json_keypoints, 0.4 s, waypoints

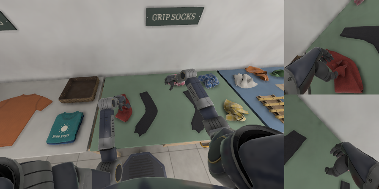R 608 -286 923, 0 0 -100, 98 19 0, 52, tips 15 13 124, 21 81 126, 4 80 125, -13 81 122, -28 83 109. L 495 92 870, 1 0 -100, -96 27 -1, 44, tips 15 -17 124, 21 -76 125, 4 -76 126, -13 -76 121, -27 -79 109. Base. Camera 108 -10 1493, 61 -7 -79, -12 -99 0
{"right": {"points": [608.3, -286.3, 1043.0, 573.0, -293.0, 923.0, 643.6, -279.1, 923.0], "thumb": [14.9, 13.3, 124.5], "index": [21.0, 80.7, 125.5], "middle": [3.7, 80.0, 125.3], "ring": [-12.6, 80.5, 121.7], "little": [-27.9, 82.5, 109.2]}, "left": {"points": [494.4, 92.3, 990.3, 464.4, 100.9, 870.1, 525.9, 83.7, 870.5], "thumb": [15.1, -17.4, 124.3], "index": [21.2, -76.0, 125.5], "middle": [4.1, -76.3, 125.5], "ring": [-12.7, -76.3, 121.2], "little": [-27.4, -78.7, 109.2]}, "base": [0.0, 0.0, 0.000]}

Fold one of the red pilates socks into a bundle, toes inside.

{"right": {"thumb": [15.0, 12.4, 124.7], "index": [21.0, 80.6, 125.5], "middle": [3.6, 79.9, 125.8], "ring": [-12.6, 80.7, 121.8], "little": [-27.8, 82.6, 109.2]}, "left": {"points": [584.2, 106.5, 993.6, 552.6, 104.8, 873.5, 616.6, 107.4, 873.8], "thumb": [15.2, -17.1, 124.3], "index": [21.1, -76.5, 125.4], "middle": [4.1, -75.8, 125.5], "ring": [-12.6, -76.4, 121.1], "little": [-27.4, -78.9, 109.2]}, "base": [0.0, 0.2, 0.000]}
